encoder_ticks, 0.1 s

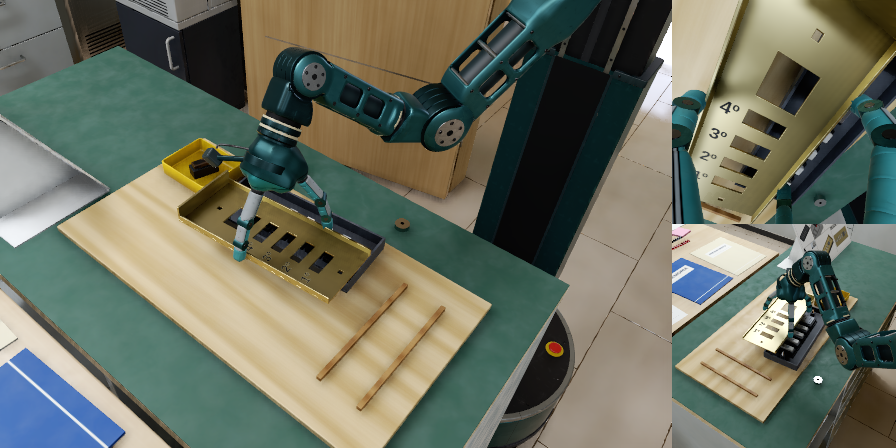R joints 32 35 90 23 -91 151, 541 -236 932, 0 0 -100, -100 -9 0, 148, tips 0 -92 149, 71 41 152, -69 40 153. Torso joints 666. Base. Camera 1028 234 1591, -58 -42 -70, -62 78 4
2409,2448,3069,2306,1011,3761,148,0,-92,149,71,41,152,-69,40,153,666,0,0,2048

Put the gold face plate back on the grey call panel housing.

2457,2404,3158,2332,944,3748,138,0,-73,155,68,33,154,-67,30,155,666,0,0,2048
